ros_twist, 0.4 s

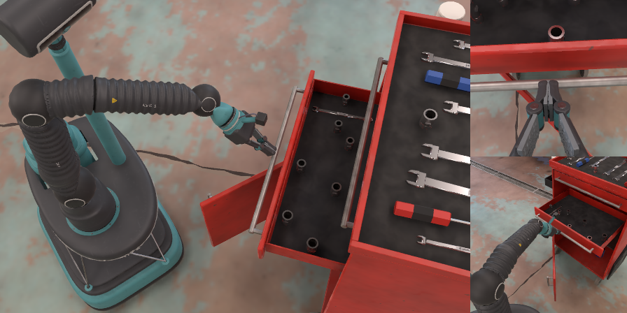R 360 485 711, 55 44 -71, 62 -78 0, 0. Camera 898 93 1900, -42 23 -88, 56 83 -6

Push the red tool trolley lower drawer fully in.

twist: {linear: {x: 0.156, y: 0.126, z: 0.000}, angular: {x: 0.00, y: 0.00, z: 0.00}}
gripper: {position: 0.000}
